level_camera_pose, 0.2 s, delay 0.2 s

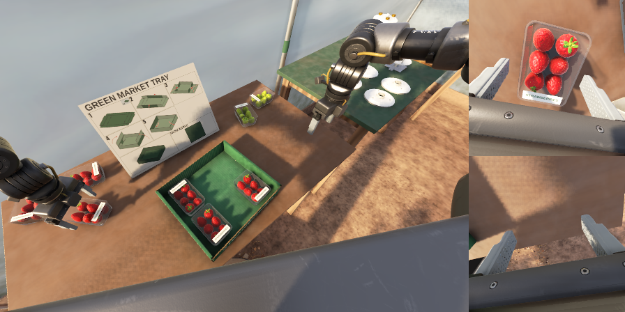R 315 500 492, 0 100 0, 81 0 58, 91. L -489 597 209, -1 100 -1, 11 1 99, 99. Base. Camera 661, 0 82 58, 100 0 0
R579625373500600500581500558091 L378649302499600499511501599099 B500500500

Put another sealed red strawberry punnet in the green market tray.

L378656302500600501511499599076
